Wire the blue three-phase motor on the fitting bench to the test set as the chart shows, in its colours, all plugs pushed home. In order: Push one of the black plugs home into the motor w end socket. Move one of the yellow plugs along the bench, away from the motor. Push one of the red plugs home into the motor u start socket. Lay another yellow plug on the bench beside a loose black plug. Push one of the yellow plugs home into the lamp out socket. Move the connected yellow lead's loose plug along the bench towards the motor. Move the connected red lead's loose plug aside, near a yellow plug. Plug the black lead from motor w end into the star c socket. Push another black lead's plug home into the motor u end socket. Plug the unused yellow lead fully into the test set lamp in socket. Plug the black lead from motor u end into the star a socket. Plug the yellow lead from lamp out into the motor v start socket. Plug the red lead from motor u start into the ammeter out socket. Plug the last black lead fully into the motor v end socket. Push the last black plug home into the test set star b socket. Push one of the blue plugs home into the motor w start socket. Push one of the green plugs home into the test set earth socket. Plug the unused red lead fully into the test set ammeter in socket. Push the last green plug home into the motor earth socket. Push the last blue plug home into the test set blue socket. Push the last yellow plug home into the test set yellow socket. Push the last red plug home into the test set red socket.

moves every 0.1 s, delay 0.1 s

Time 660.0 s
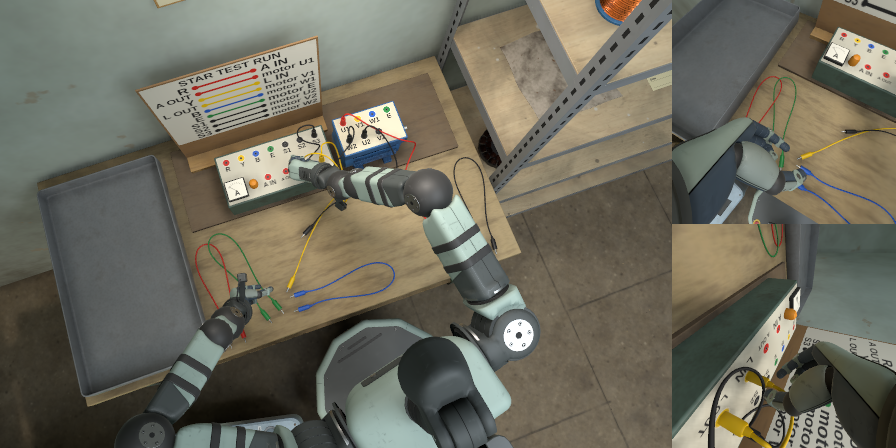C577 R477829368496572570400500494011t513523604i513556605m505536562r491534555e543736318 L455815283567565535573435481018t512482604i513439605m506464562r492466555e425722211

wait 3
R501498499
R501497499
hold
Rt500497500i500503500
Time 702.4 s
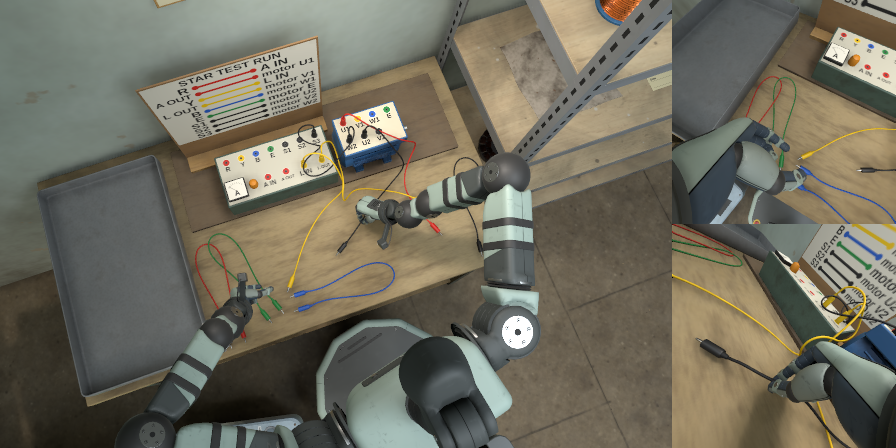C577 R518854336486598485425500567000t513534605i514543605m505538553r492536547e584749330 L455815283567565535573435481018t512482604i513439605m506464562r492466555e425722211

Rt500509496i501493497m500499502r500500501
R502500500t500495499i500507500m500499506r500499504
Rt499486499i498519501m500500506r500500506
Rt499484499i498520500m500500505r500499505
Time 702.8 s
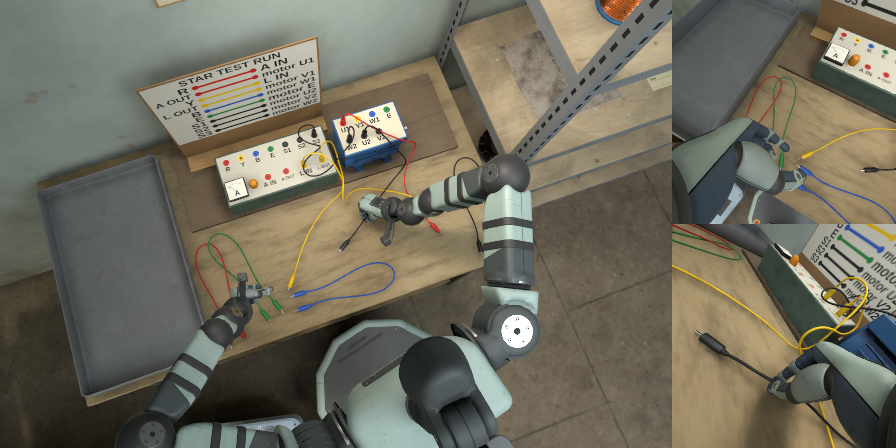C577 R519857338486598485425500566000t513533605i514542605m505537555r492535549e584750331 L455815283567565535573435481018t512482604i513439605m506464562r492466555e425722211

Rt500488500i499513499m500500504r500499504
Rt500495500i500504499m500499503r500499503
hold
R500498499
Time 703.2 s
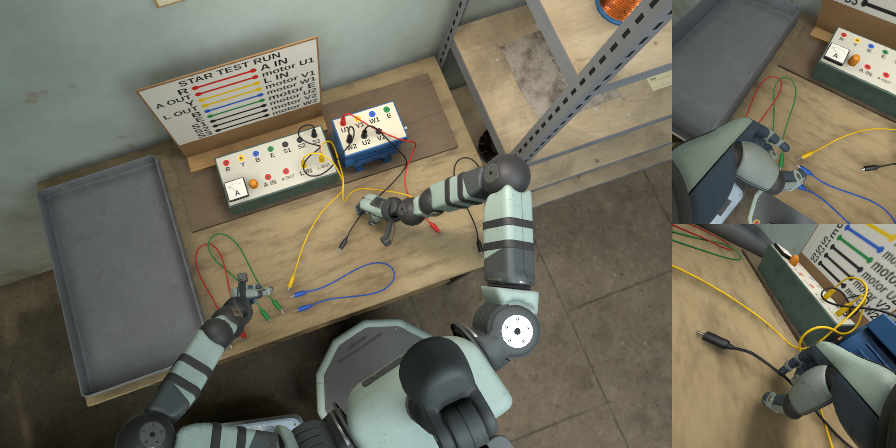C577 R520857338486598485425500566017t513519604i513560605m505537561r492534555e585750331 L455815283567565535573435481018t512482604i513439605m506464562r492466555e425722211

R500493499
R500486499
R501479499
R502475498
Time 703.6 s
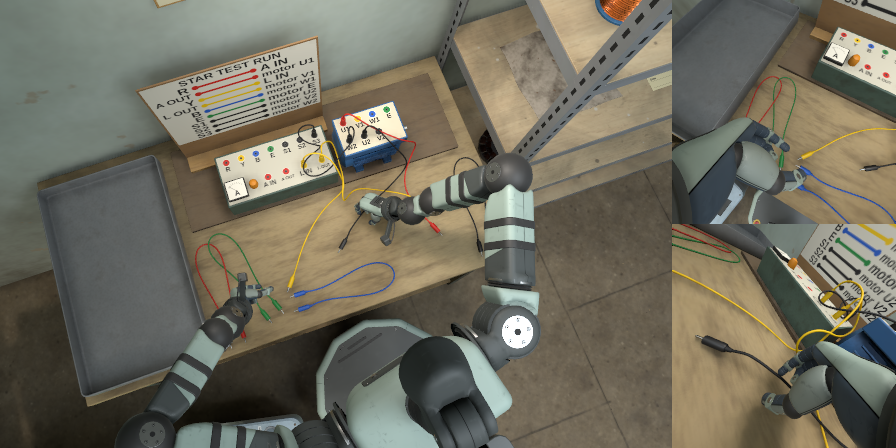C577 R519854338486598485425500566018t513518604i513560605m505536562r492534556e585748330 L455815283567565535573435481018t512482604i513439605m506464562r492466555e425722211

R501473499
R500475499
R500485499
hold
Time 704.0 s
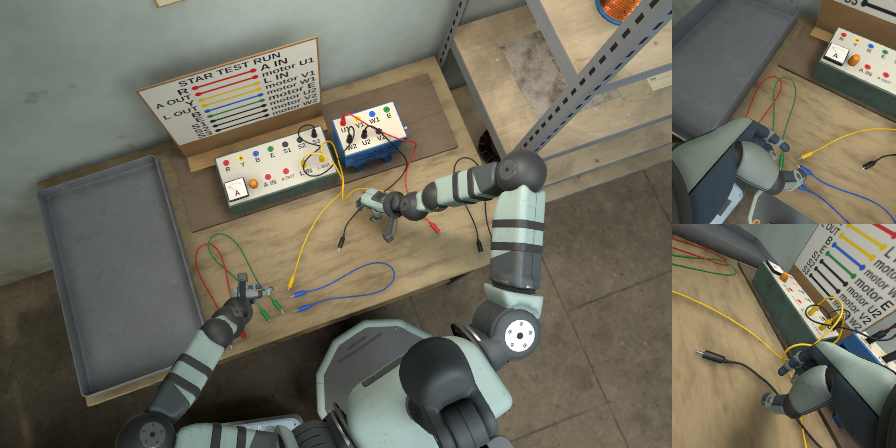C577 R519843337486598485425500566018t513518604i513560605m505536562r492534556e589739329 L455815283567565535573435481018t512482604i513439605m506464562r492466555e425722211

hold
hold
hold
R501499499
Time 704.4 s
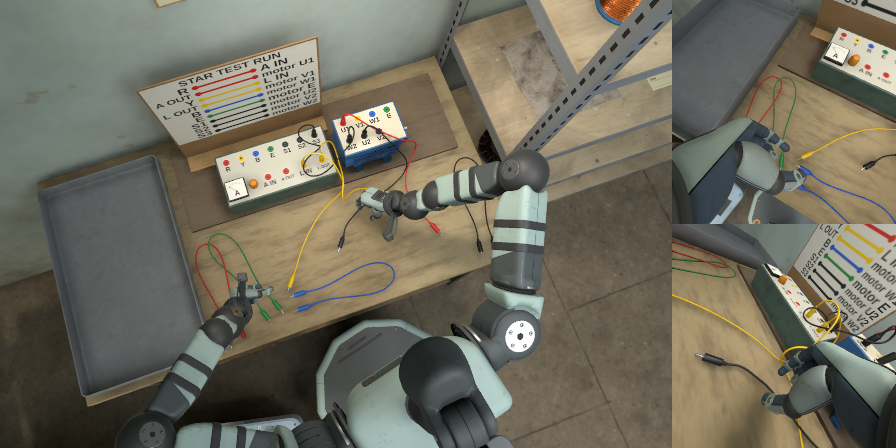C577 R519842338486598485425500566018t513518604i513560605m505536562r492534556e589738328 L455815283567565535573435481018t512482604i513439605m506464562r492466555e425722211

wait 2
R498497498497498502500
R495496496494496503500
R491498494492493504500
R487502491490491506500
